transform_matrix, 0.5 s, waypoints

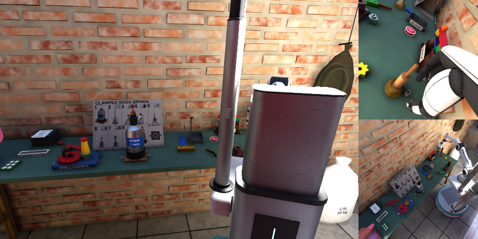R 718 -25 58, -5 1 -100, -23 97 2, 30, tips 21 31 177, 21 103 178, 8 62 105, -14 57 94, -30 55 85. Base. Camera -720 150 586, 91 24 -33, 25 -97 1
matrix: -0.973 -0.225 -0.051 0.718 -0.226 0.974 0.013 -0.025 0.047 0.024 -0.999 0.058; gripper: 0.030; thumb: 0.021 0.031 0.177; index: 0.021 0.103 0.178; middle: 0.008 0.062 0.105; ring: -0.014 0.057 0.094; little: -0.030 0.055 0.085
base: 0.000 0.000 0.000

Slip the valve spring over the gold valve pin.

matrix: -0.973 -0.225 -0.051 0.716 -0.226 0.974 0.013 -0.023 0.046 0.024 -0.999 0.048; gripper: 0.021; thumb: 0.021 0.037 0.177; index: 0.021 0.096 0.178; ring: -0.014 0.057 0.093; little: -0.030 0.056 0.083
base: -0.001 0.000 0.000
